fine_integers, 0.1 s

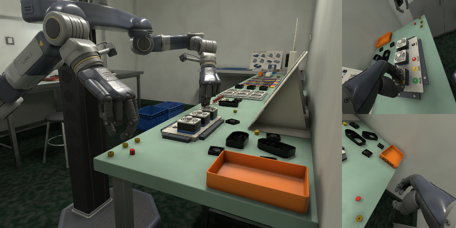R 450 -415 100, 0 0 -100, 100 0 0, 23, tips 15 28 124, 24 66 126, 6 66 125, -10 40 66, -22 39 59. L 463 86 69, 0 1 -100, -46 89 1, 6, tips 17 -36 124, 25 -58 126, 6 -56 124, -10 -43 56, -22 -42 51. Base. Camera 775 -791 267, -45 85 -26, 88 47 0
45010,-41536,9965,-22214,-22209,55,2334,1521,2767,12426,2393,6618,12564,644,6585,12546,-971,4039,6610,-2167,3939,5925,46342,8603,6891,-7400,30520,99,576,1690,-3642,12383,2472,-5832,12550,613,-5606,12394,-1001,-4289,5602,-2169,-4166,5106,0,0,0

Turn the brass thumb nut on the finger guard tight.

45054,-41486,9983,-22212,-22208,58,2341,1489,2759,12435,2370,6629,12534,642,6628,12539,-972,4042,6648,-2136,3892,6006,46303,8661,6922,-4838,30971,14,0,1491,-4972,11882,2230,-4754,12165,613,-5206,12294,-1014,-4322,5582,-2129,-4165,5104,-11,16,2
